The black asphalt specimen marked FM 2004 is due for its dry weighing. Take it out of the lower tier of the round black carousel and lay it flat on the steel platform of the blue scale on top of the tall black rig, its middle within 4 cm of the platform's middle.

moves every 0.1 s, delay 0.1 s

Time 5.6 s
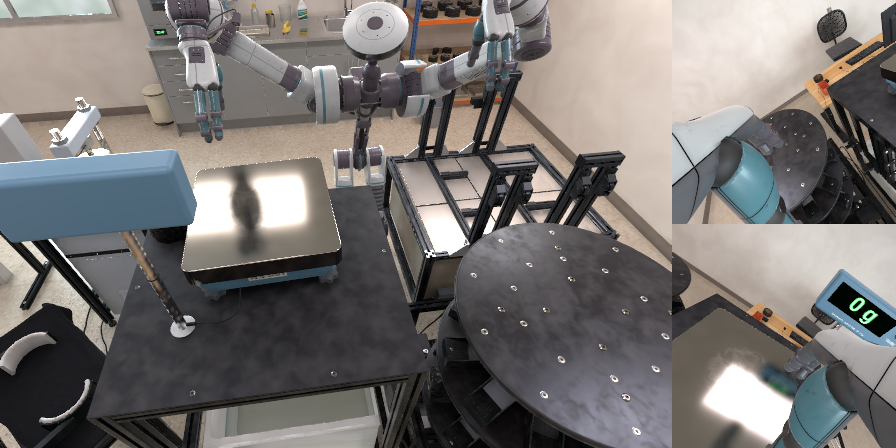C545 R426609452500600500513500401119t521486652i530630654m506630655e396600579 L593596486499600499486501599119t521514652i530370654m506370654e661606575

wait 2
L499501500
L498502500501501502500
L496502501501502503500
L495503501501502504500e502500502
L493504501502502504500e502500503
L492504502502503506500e502500502
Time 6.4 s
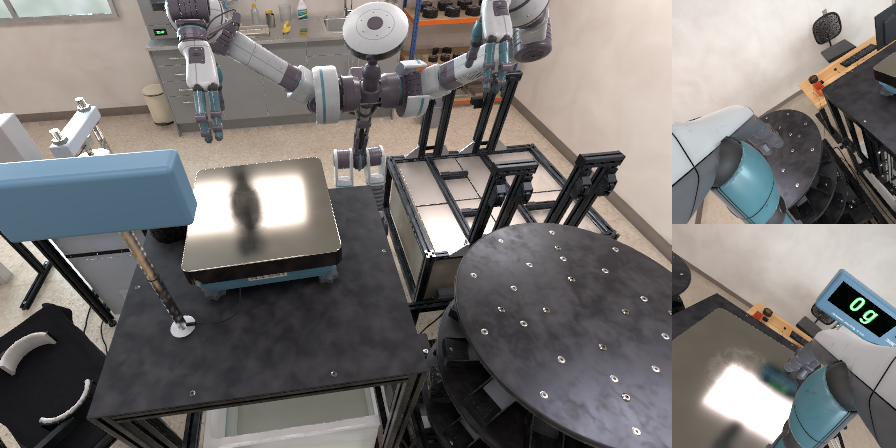C545 R426609452499600500513500401119t521486652i530630654m506630655e396600579 L591597486496600501488499599119t521514652i530370654m506370654e661607575

L490506502503503507500e503503501
L489506503503503508500e504503502
L487506503504504509500e504503502
L485504505504505511500e504503501
L484505506505504512500e505505501
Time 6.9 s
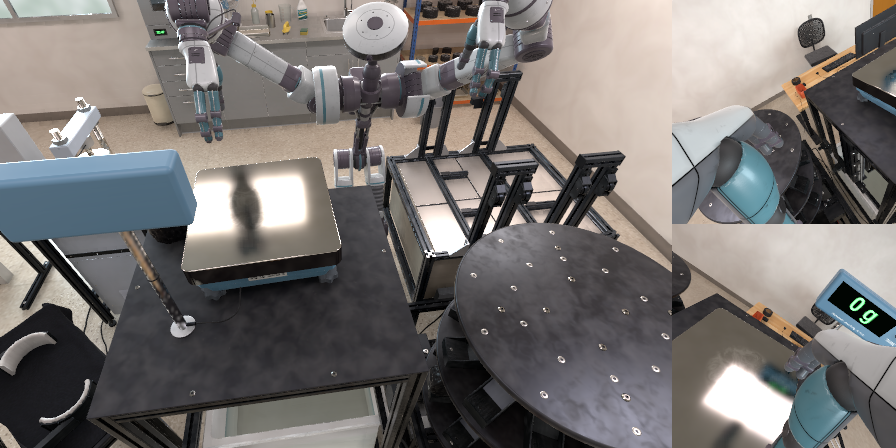C545 R426609452500600500513500401119t521486652i530630654m506630655e396600579 L585600487483598507495492600119t521514652i530370654m506370654e663607575

L484504507505504513500e506505502
L483503507506504514500e506505503
L482501508506504516500e506504503
L481500509507504517500e507506503
L481496510507504518500e507506503
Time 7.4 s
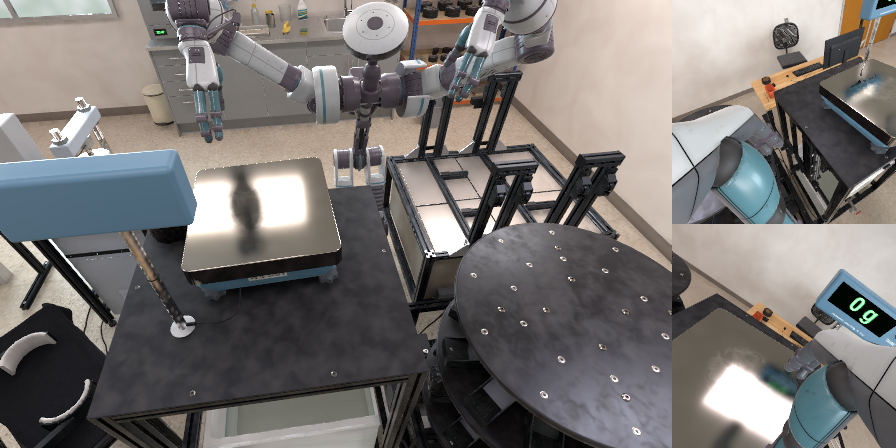C545 R426609452500600500513500401119t521486652i530630654m506630655e396600579 L575601492462591518506483598119t521514652i530370654m506370654e665610577

L482494510508504519500e508507503
L482490510509503521500e508507503
L483487510510502522500e508507504
L486486509512501523500e509509504
L488480507512501524500e509509504
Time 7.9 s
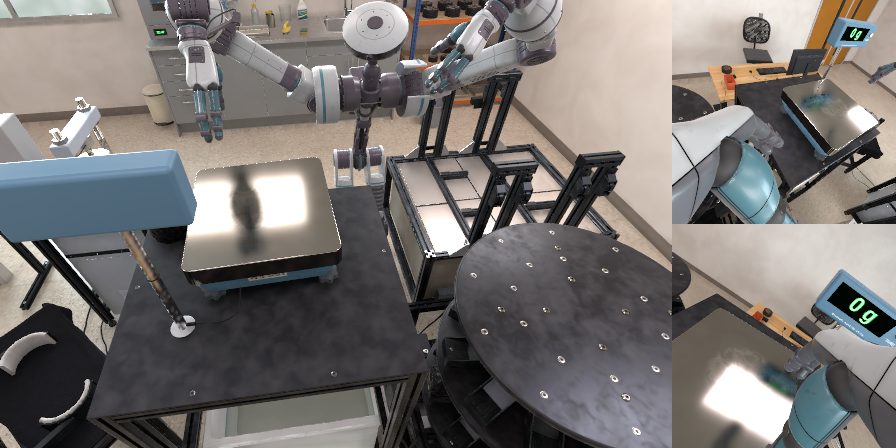C545 R426609452499600500513500401119t521486652i530630654m506630655e396600579 L563596498435569533520473594119t521514652i530370654m506370654e669613578

L491476506513500525500e509508505
L493475504514499526500e509508505
L496471502516498526500e510510505
L499469499518497527500e510510505
L500471496522496528500e510510506
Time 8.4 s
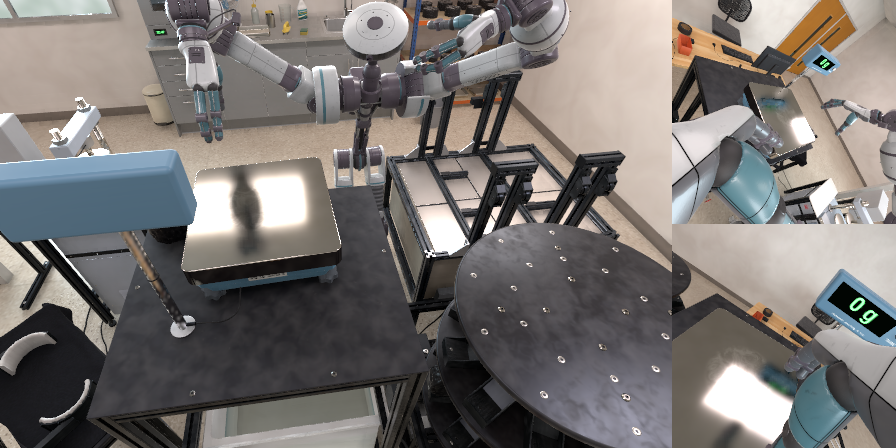C545 R426609452500600500513500401119t521486652i530630654m506630655e396600579 L557581501414524544534464587119t521514652i530370654m506370654e673616581

L502472493527495528500e510511506
L503474490531494529500e510510507
L505478486535494529500e510511506
L509484481538494528500e510511507
L512491475542495528500e509510506
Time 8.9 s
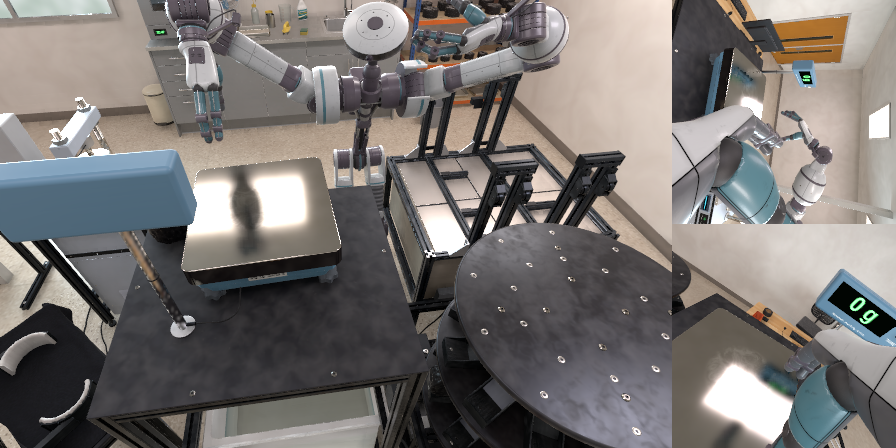C545 R426609452500600500513500401119t521486652i530630654m506630655e396600579 L558564496414459531551446567119t521514652i530370654m506370654e678621584

L510499469546495528500e507507506
L504507466547495526500
L495514468544496521500
L487515474540497518500
L483516479537497516500e493492495
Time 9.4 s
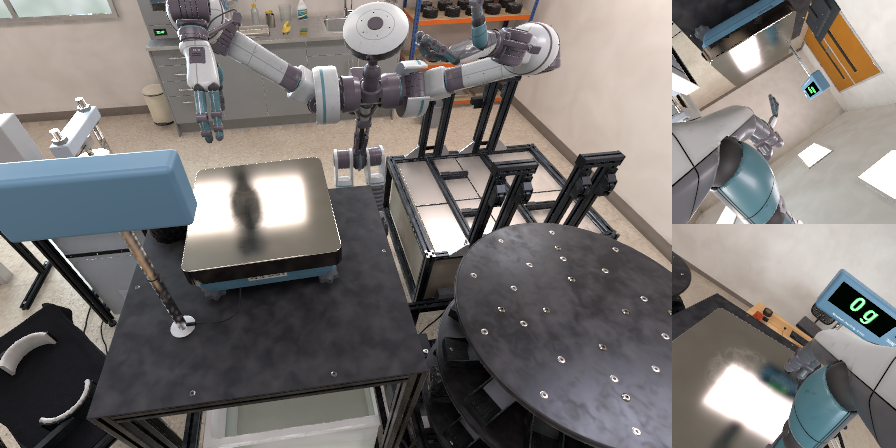C545 R426609452499600500513500401119t521486652i530630654m506630655e396600579 L563563478445421473576439524119t521514652i530370654m506370654e680624585

L482518483536497515500e492491494
L483520485534497516500e490488495
L484523488533497516500e490487496
L485527489533496516500e489488495
L484525492532495518500e489487495
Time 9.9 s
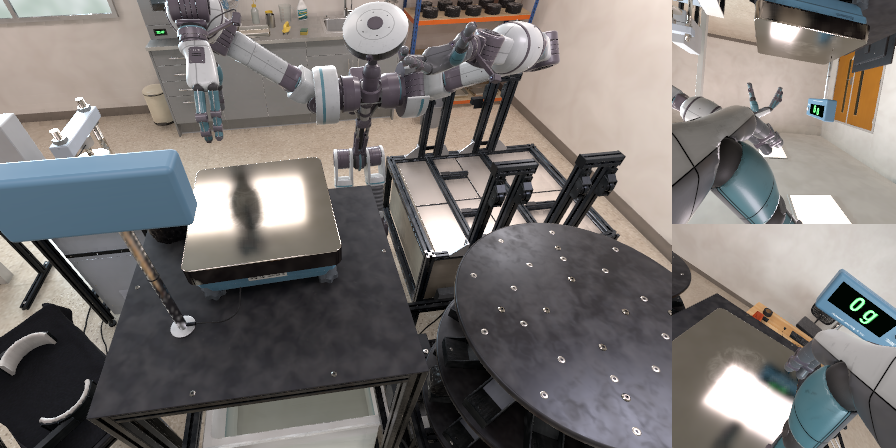C545 R426610452499600500513500401119t521486652i530630654m506630655e396600579 L556574466470442425591459494119t521514652i530370654m506370654e676620582

L484532494533494519500e489487496
L486529498530494518500
L488530500529493517500e490489497
L489530502527492518500e489489496
L491531502526491518500e490490496
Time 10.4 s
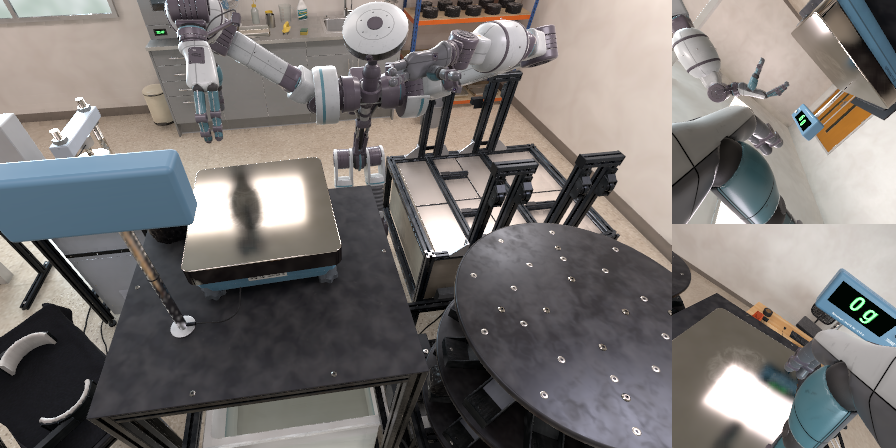C545 R425609452500600500513500401119t521486652i530630654m506630655e396600579 L549591463492485401600497492119t521514652i530370654m506370654e670614579

L494530502525490518500e490490496
L498532500525488519500e491493494
L503534497524485519500e490495492
L509537494524482519500e492498491
L513538492524480519500e492500489
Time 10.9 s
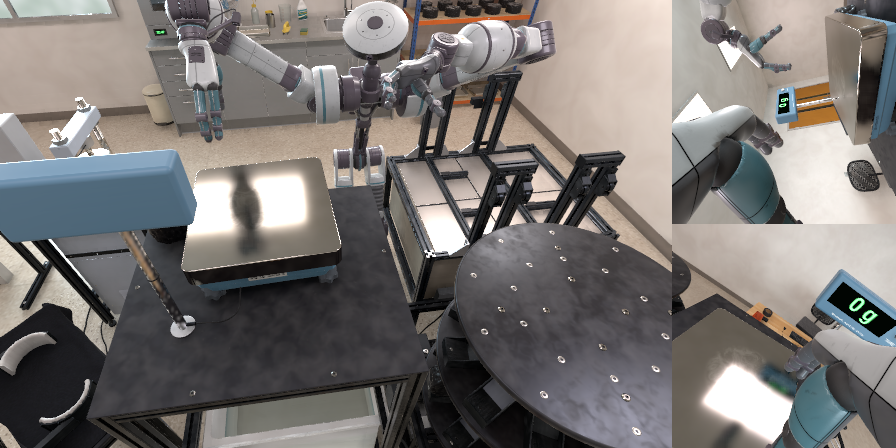C545 R425609452499600500513500401119t521486652i530630654m506630655e396600579 L548610463509531405593531519119t521514652i530370654m506370654e665611576

L516537493522479519500e492501489
L517538495520478517500e493502489
L517536498519478515500
L515532500517479514500
L515531502515479513500
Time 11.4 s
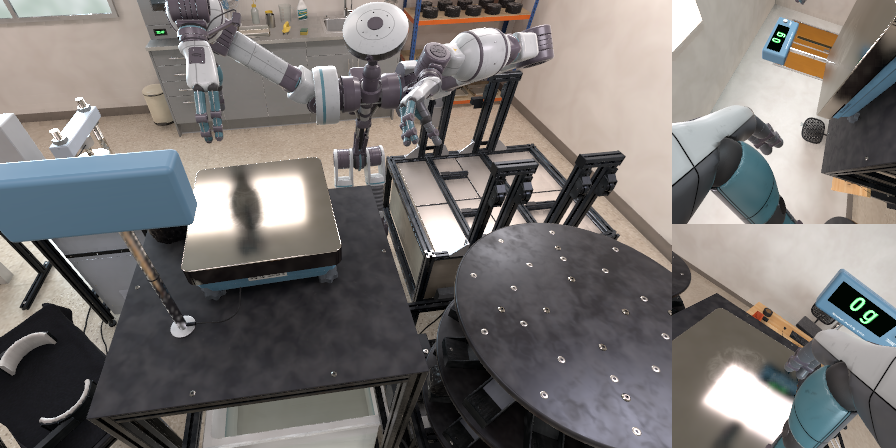C545 R426609452499600500513500401119t521486652i530630654m506630655e396600579 L557632461523570432564542565119t521514652i530370654m506370654e662612570

L514529503514479511500
L513526505512480510500
L512524506511481509500
L512522507510482507500e494503491
L510519507508483506500e494503491
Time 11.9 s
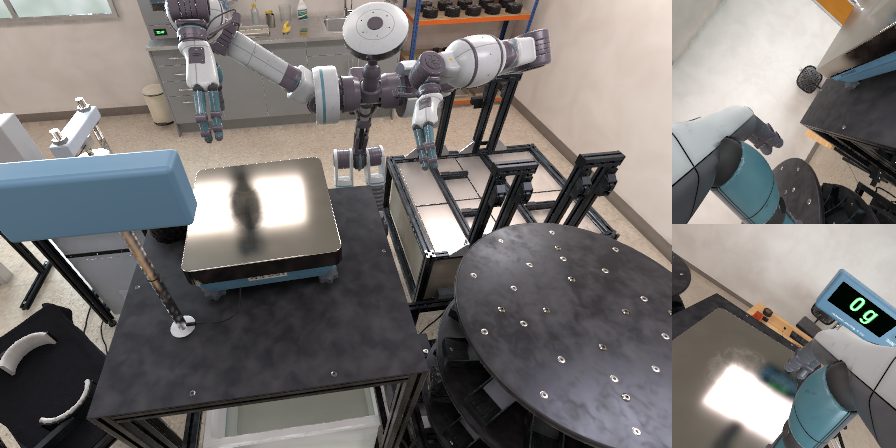C545 R426609452499600500513500401119t521486652i530630654m506630655e396600579 L564648465525589461525533591119t521514652i530370654m506370654e659613565

L509517507507485505500e495503492
L508515507507486504500e495502493
L507513507506487503500e496502494
L506512507505489502500
L506509506504490501500
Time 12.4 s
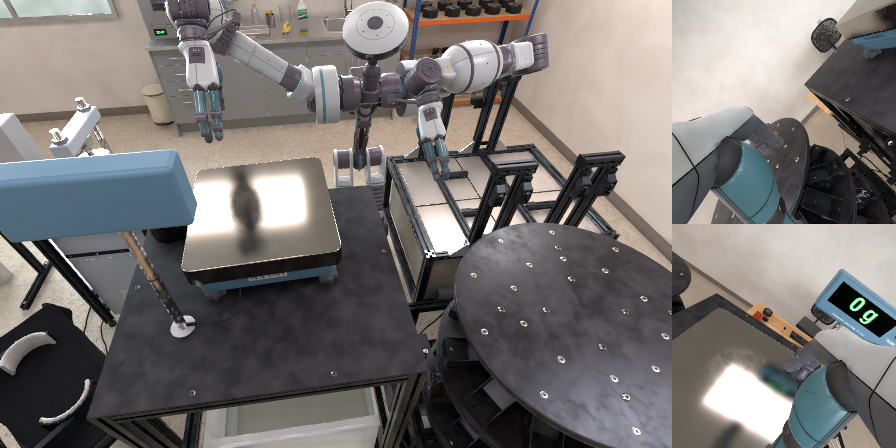C545 R426609452499600500513500401119t521486652i530630654m506630655e396600579 L569657470524595480496521598119t521514652i530370654m506370654e657615561

L505507505503492501500
L504506504502494501500
L503505503502495501500
L502503502502496500500
L501501501501498500500
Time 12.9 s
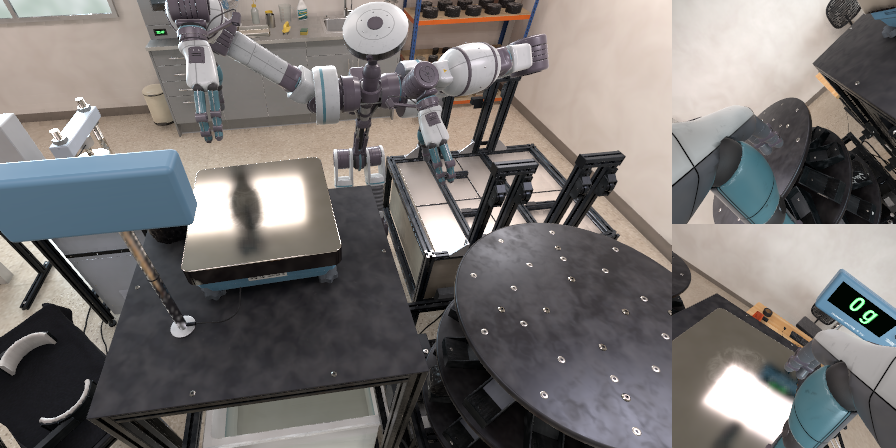C545 R426609452499600500513500401119t521486652i530630654m506630655e396600579 L572661472523597488482516597119t521514652i530370654m506370654e656615560

hold
hold
L500500500
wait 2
Li501500500
Li502500500m501500500
Li503500500m502500500
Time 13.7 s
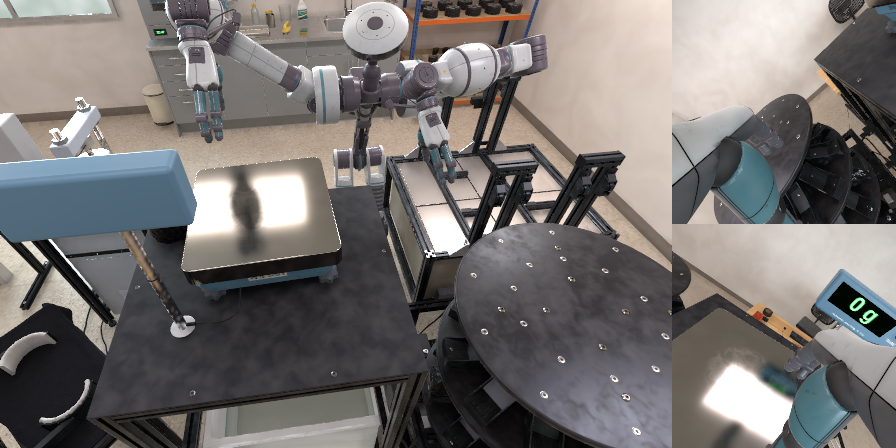C545 R426609452499600500513500401119t521486652i530630654m506630655e396600579 L572662473524597490480515597119t521514652i530371654m506370654e655615560

Lm503500500
hold
Li501500500
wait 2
R500499500 L500499500
R500498501 L500498501e501503499
Re501504499 Le501506498
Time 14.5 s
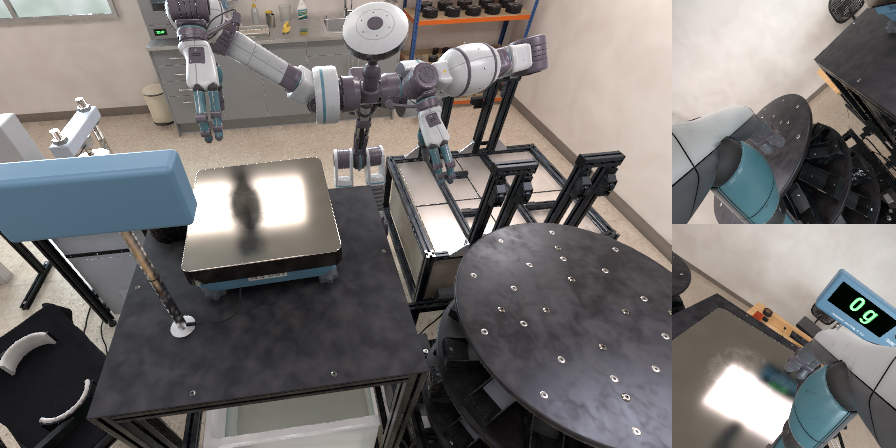C545 R426609452500600500513500401119t521486652i530630654m506630655e396600579 L572662473524597490480515597119t521514652i534371654m509370654e655615560

R500499501e502508497 L500500500e501509497
Re503510496 Le500510497
Re505512495 L500498500e500513497
Re507513494 Le500514497
Re508515493 Le500516496
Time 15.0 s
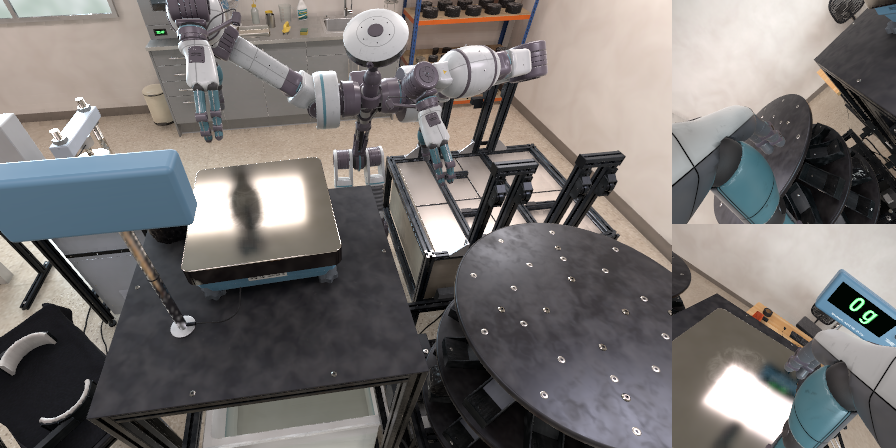C545 R426609452499600500513500401119t521486652i530630654m506630655e398604577 L572661473523597490480515597119t521514652i534371654m509370654e656620558

Re508515493 Le499516497
R500499500e509515492 L500499500e498516497
Re510514493 Le498515497
R500500500e510513493 L500500499e497515498
R500501500e511513493 Le497515498
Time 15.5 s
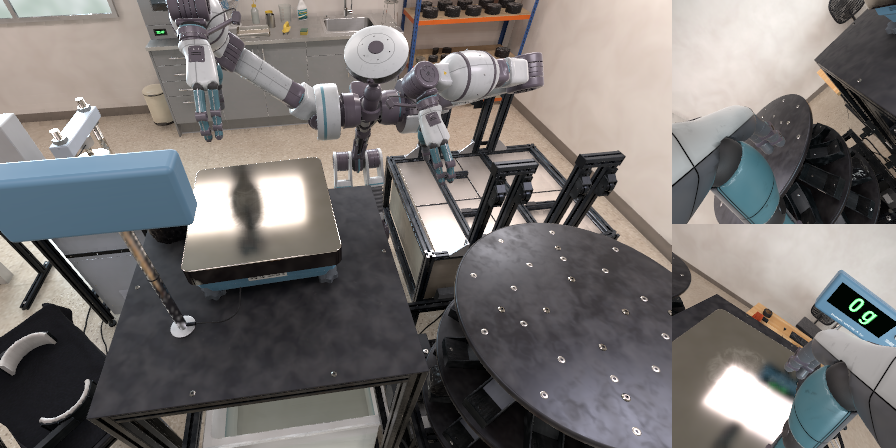C545 R426609452500600500513500401119t521486652i530630654m506630655e402612573 L572661473524597490480515597119t521514652i534371654m509370654e655629556

Re512513492 Le497515498
Re510511493 L500501500e497512499
R500500500e508509494 Le497509499
R500501500e506506496 Le498507499
Re504505497 L500501500
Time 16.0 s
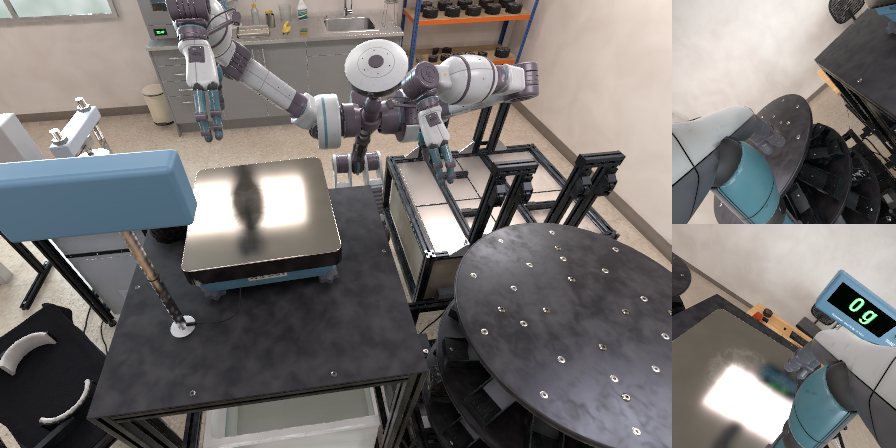C545 R426609452500600500513500401119t521486652i530630654m506630655e407619570 L572661473523597490480515597119t521514652i534371654m509370654e654636556

L500501500
hold
hold
hold
R498501499 L498504500500499500500
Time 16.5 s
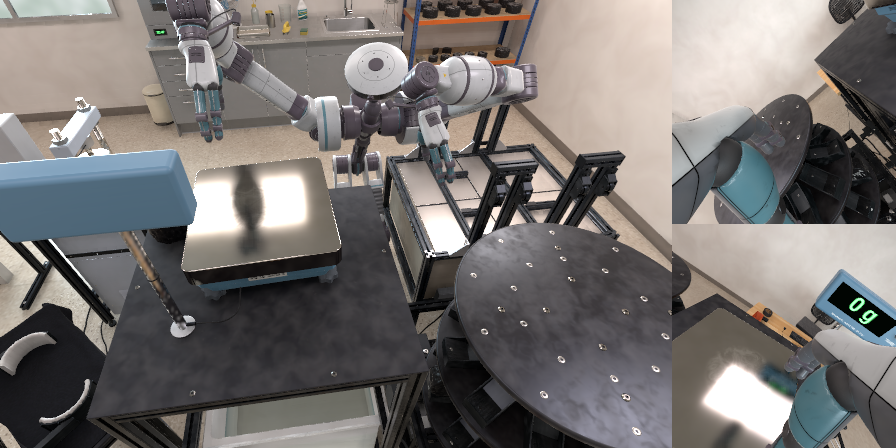C545 R426609452499600500513500401119t521486652i530630654m506630655e408620569 L572661473524597489480515597119t521514652i534371654m509370654e654637556

R491501498 L492512503499497499500
R482501497 L484523506497495498500
R472502496 L477535507496493498500
R465501495 L474544508495493497500
R461501495 L475550507494493497500
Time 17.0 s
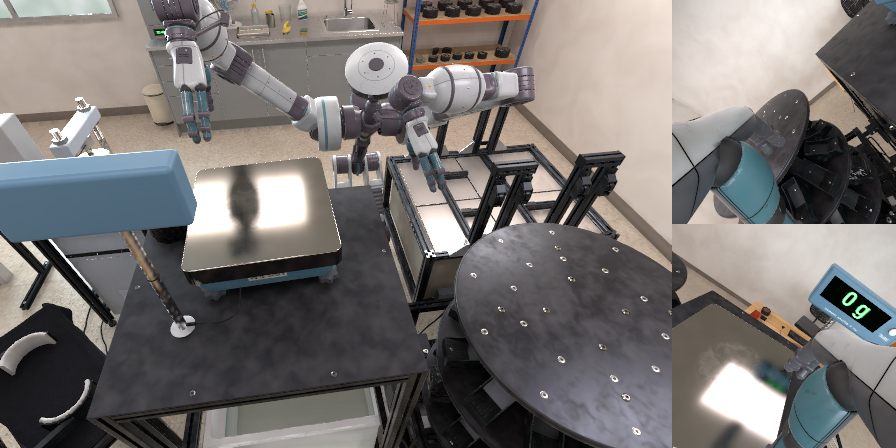C545 R417609451500600500513500401119t521486652i530630654m506630655e408621568 L565673475527596487473520594119t521514652i534371654m509370654e650637552

R462501495 L479553505493494496500
R465501495 L483554502493496496500
R471501496 L486555501493498496500
R478500497 L489555499492500495500
R485500498 L492556497492502493500
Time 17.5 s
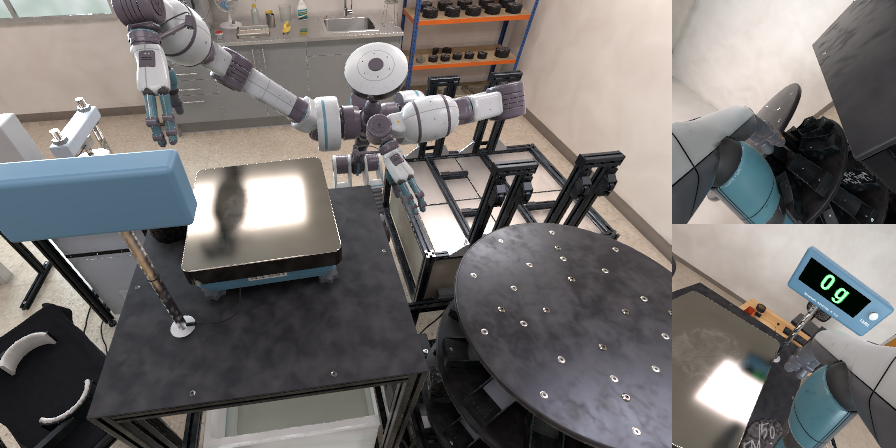C545 R399609448500600500513500401119t521486652i530630654m506630655e409624561 L555701476535591477467535588119t521514652i534371654m509370654e640644539

R493500499 L495556495492504491500
L497556493492505490500
L499556491492507488500
L501555490492508486500
L502551488492509485500
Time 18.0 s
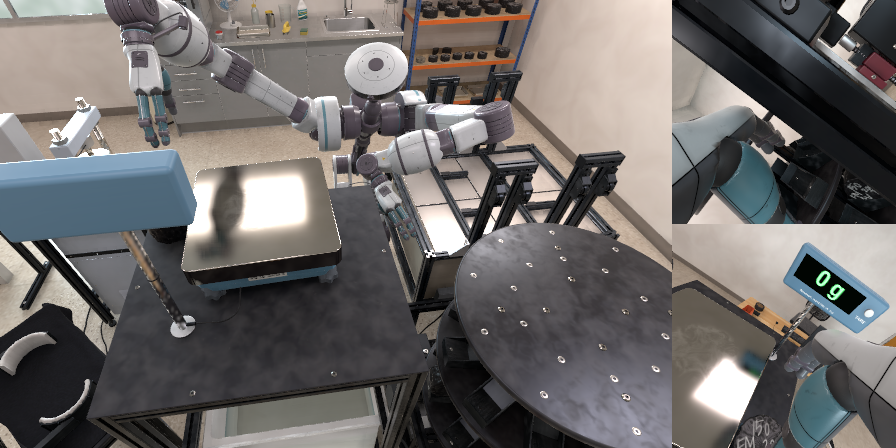C545 R396609448499600500513500401119t521486652i530630654m506630655e410624559 L554730472548578460484553583119t521514652i534371654m509370654e629656526

L503549487493509485500
L505547486494509485500
L507546485494509485500
L508546482495510485500
L508547480496510485500
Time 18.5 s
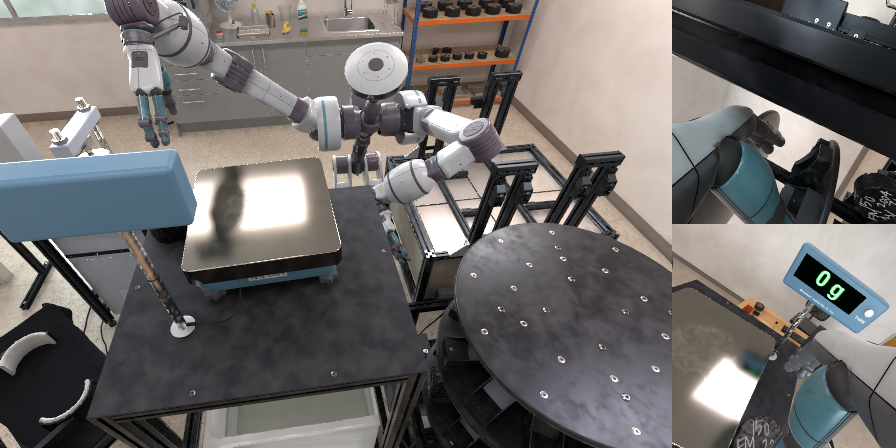C545 R396609448499600500513500401119t521486652i530630654m506630655e410624559 L557755464560556443514563577119t521514652i534371654m509370654e618668517

L510547476497508485500
L510548473498507486500
L510546469501505487500
L511544467503503489500
L512542465506501492500
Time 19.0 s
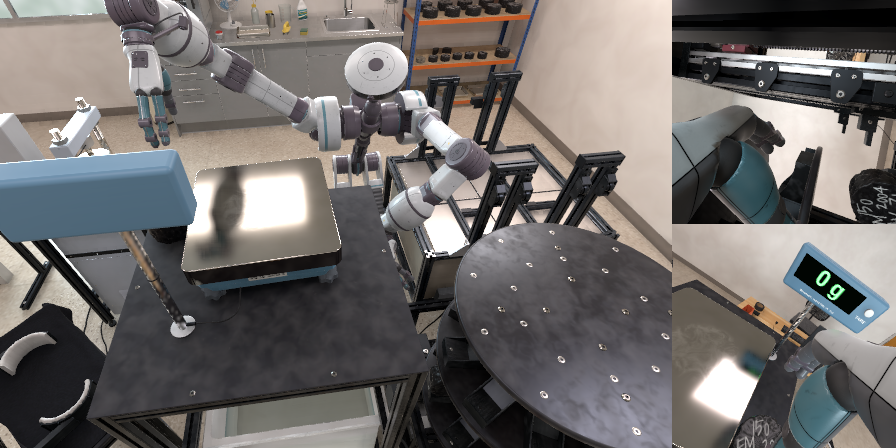C545 R396609448499600500513500401119t521486652i530630654m506630655e410624559 L562779449565538434539557572119t521514652i534371654m509370654e610682511

L513540463508500494500
L513536460510498497500
L514534459512496499500
L516532459513496501500
L515528462513496503500
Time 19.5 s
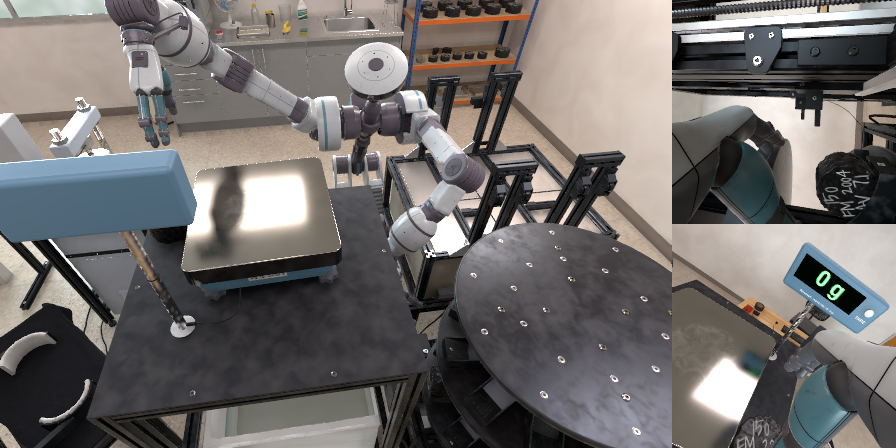C545 R396609448499600500513500401119t521486652i530630654m506630655e410624559 L570800429571542443541541582119t521514652i534371654m509370654e608696509

L513520470511497504500
L509512480508498504500
L505504490504499503500
hold
hold
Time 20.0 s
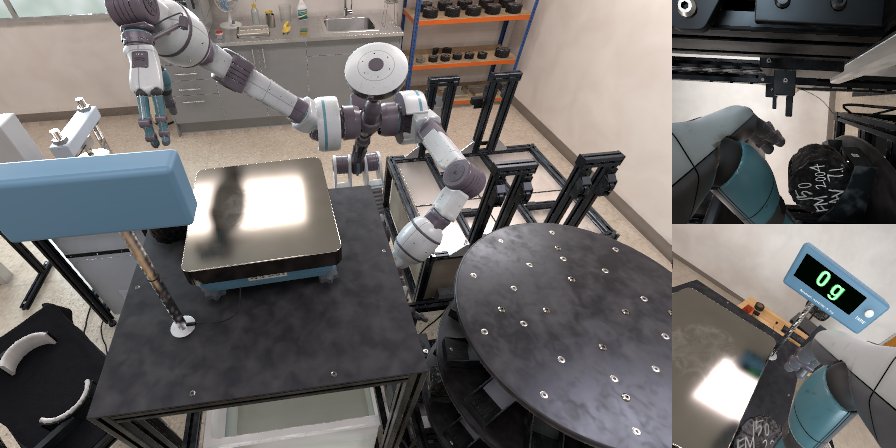C545 R396609448499600500513500401119t521486652i530630654m506630655e410624559 L575808418572552454535530589119t521514652i534371654m509370654e611702509

hold
L501501497t500498501i500505501m500502500
L503503489501501501500t500495501m500505500
L506506480501502502500m500505500
L510509471500503503500t500494501i500503500
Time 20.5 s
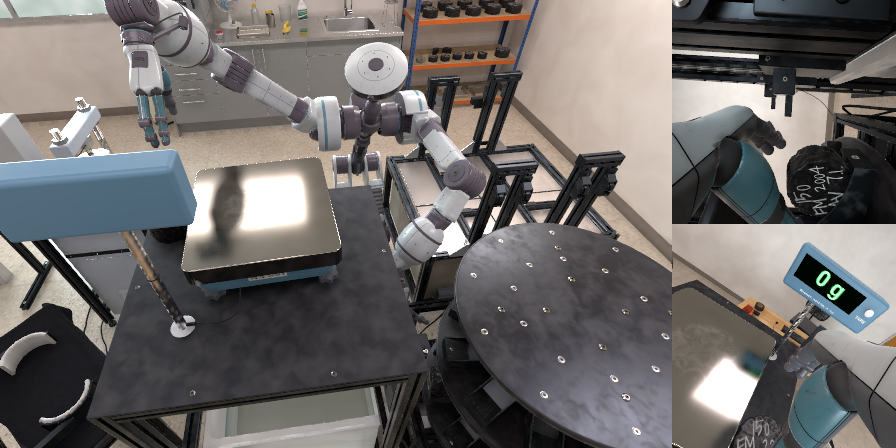C545 R396609448499600500513500401119t521486652i530630654m506630655e410624559 L576809415571553453536530588116t522511652i534375655m509373654e612703509

L512511465500503504500t500499500i500499500
L513512461501503504500i500499500
L513512460501504504500t500501500
L513511460501504504500
L513511462501503504500
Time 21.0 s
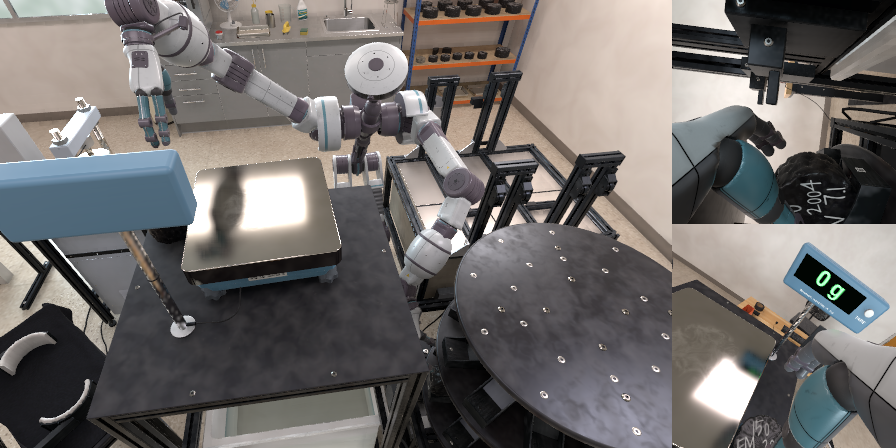C545 R396609448499600500513500401119t521486652i530630654m506630655e410624559 L582815396565558451538531587113t522509653i534375655m509375654e613712510

L513512466503501503500
L513513471505498502500
L512512478507494500500
L510513485508491499500
L508512491508491498500
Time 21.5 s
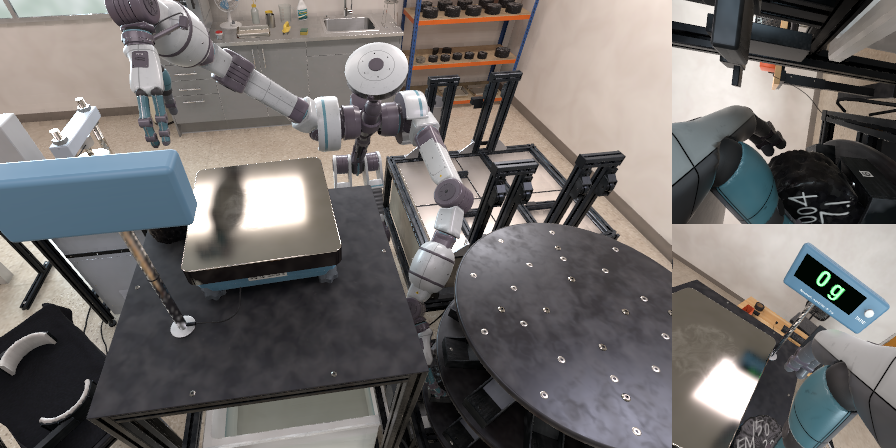C545 R396609448499600500513500401119t521486652i530630654m506630655e410624559 L590822381566564461532523592113t522509653i534375655m509375654e606724509

L506513495507493498500
L504511497505494498500
L504508498503495498500
L501504499
L500501499
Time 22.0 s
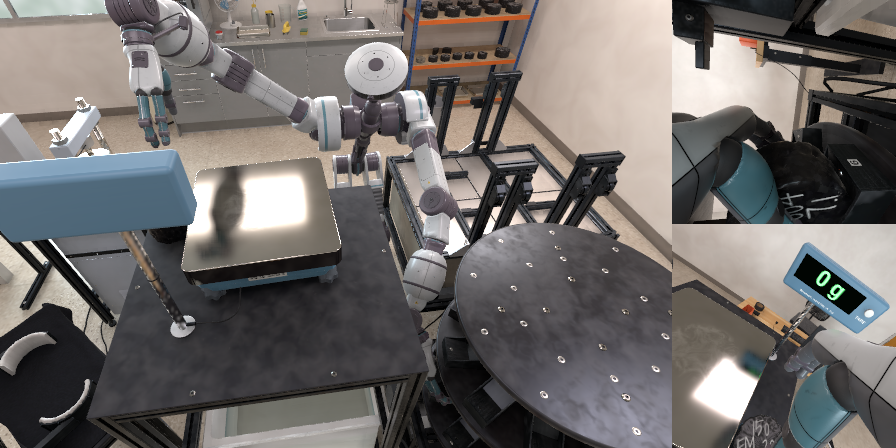C545 R396609448499600500513500401119t521486652i530630654m506630655e410624559 L593828379572565476522513597113t522509653i534375655m509375654e594734510

hold
hold
Lt500496500i500502500m500503500
L500500500t500494500i500505500m500505500
Lt500494500m500505500
Lt500495500i500504500m500505500
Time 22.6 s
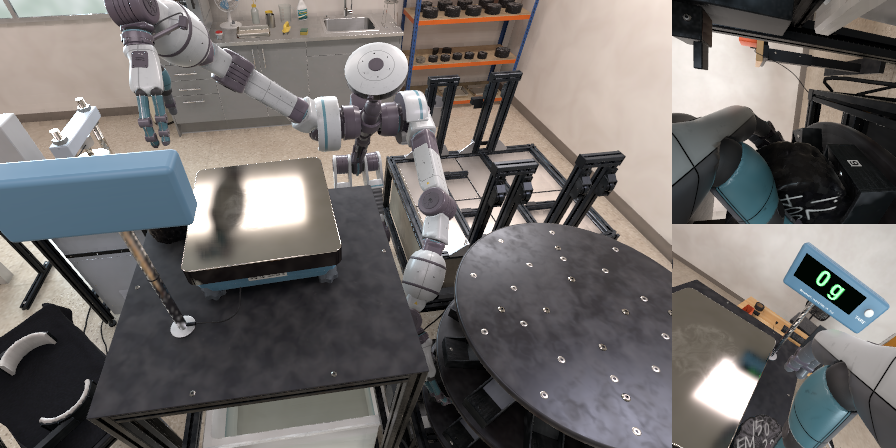C545 R396609448499600500513500401119t521486652i530630654m506630655e410624559 L593828379572565475522513597107t522505653i534378655m509378654e593735510

Lt500494500i500504500m500505500
Lt500494500i500504500m500505500
Lt500499500i500504500m500505500
Li500504500m500505500
Li500504500m500505500
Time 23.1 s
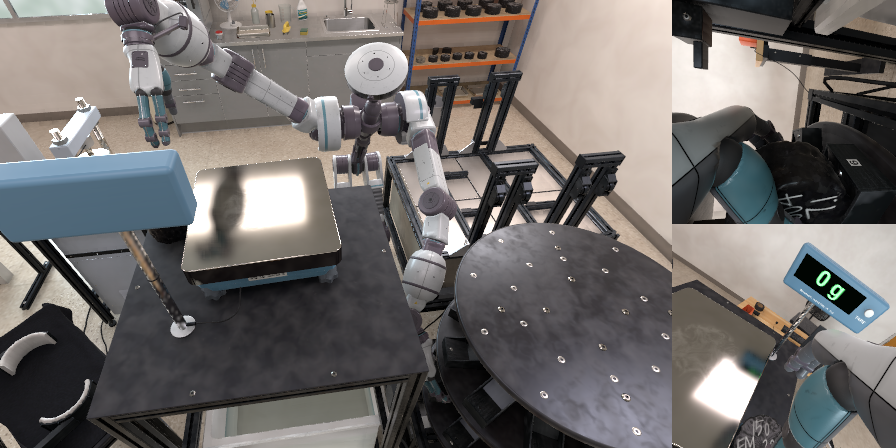C545 R396609448499600500513500401119t521486652i530630654m506630655e410624559 L593828379572565475522513597094t522499653i533385655m509385654e593735510

Li500504500m500505500
Li500504500m500505500
Li500504500m500505500
Li500504500m500505500
Li500504500m500505500
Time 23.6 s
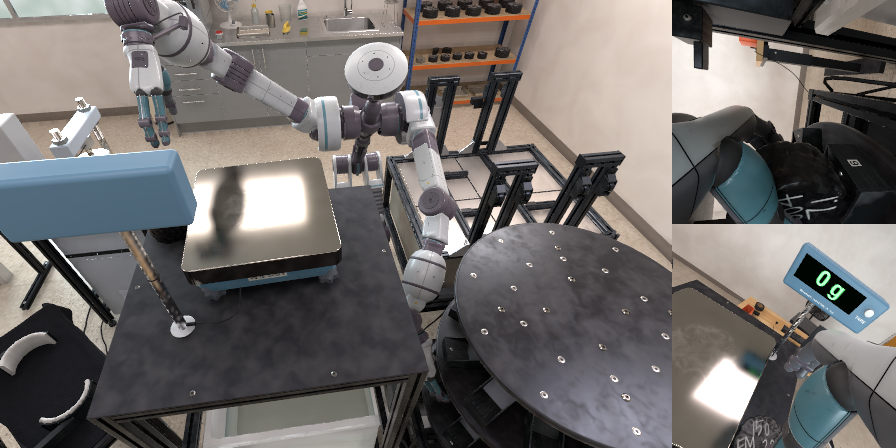C545 R396609448499600500513500401119t521486652i530630654m506630655e410624559 L593828379572565475522513597088t522500653i533391655m509393654e593735510

Li500504500m500505500
Li500504500m500505500
Li500505500m500505500
Li500505500m500505500
Li500505500m500505500
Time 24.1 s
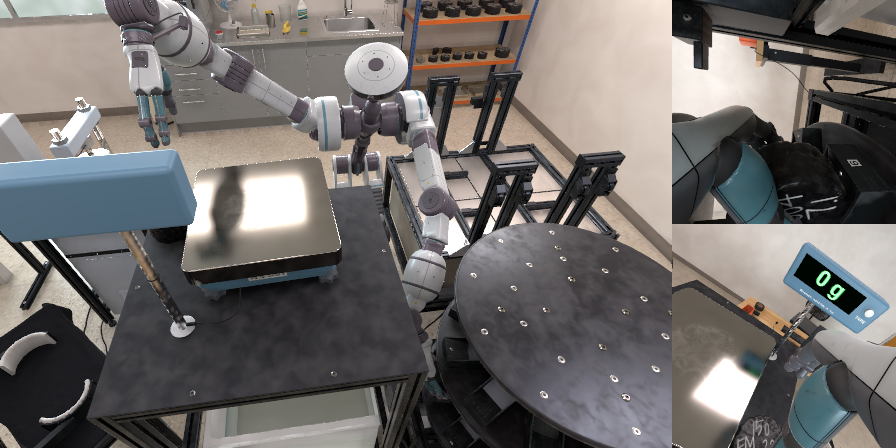C545 R396609448499600500513500401119t521486652i530630654m506630655e410624559 L593828379572565475522513597080t522500653i533397655m509401654e593735510

Li500505500m500505500
Li500505500m500505500
Li500505500m500505500
Li500505500m500505500
Li500505500m500505500
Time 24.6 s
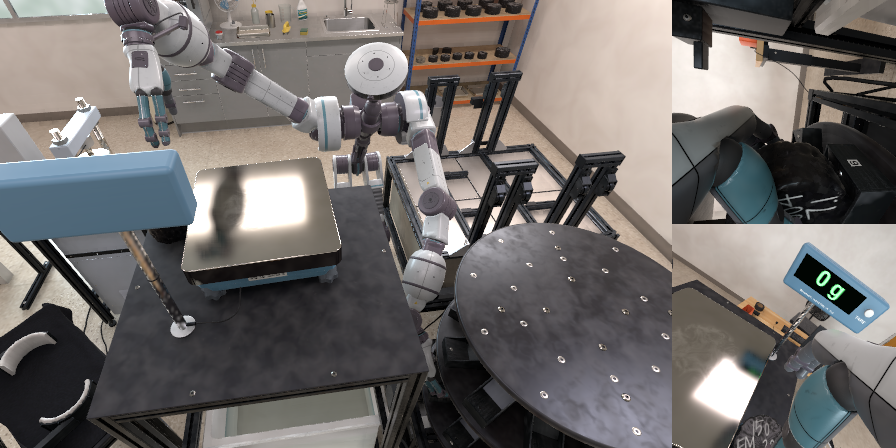C545 R396609448499600500513500401119t521486652i530630654m506630655e410624559 L593828379572565475522513597072t522500653i533405655m509409654e593735510

Li500505500m501500500
Li500505500
Li500506500
Lt500490501i500504499m500505499
Lt500477501i499509498m499511497
Lt501464499i498515496m499516495
Lt502463498i498516496m499516495
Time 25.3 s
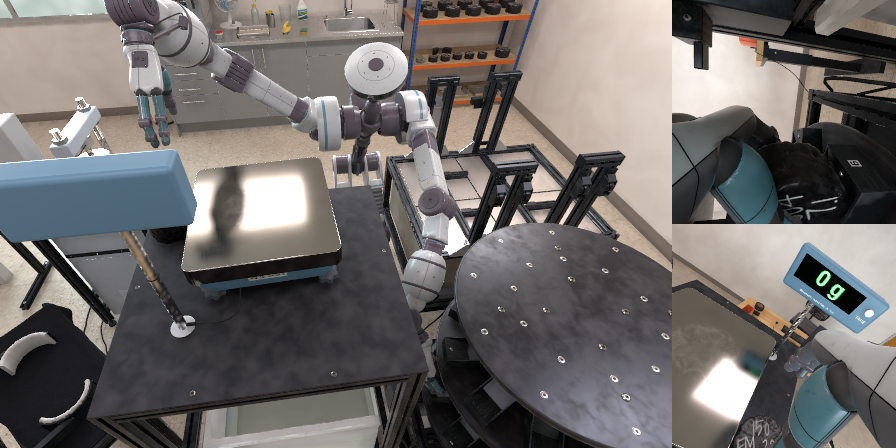C545 R396609448499600500513500401119t521486652i530630654m506630655e410624559 L593828379572565475522513597066t522499653i533412655m509412654e593735510

Li499517496
hold
hold
L500500502500502500500
L501500509500505500500
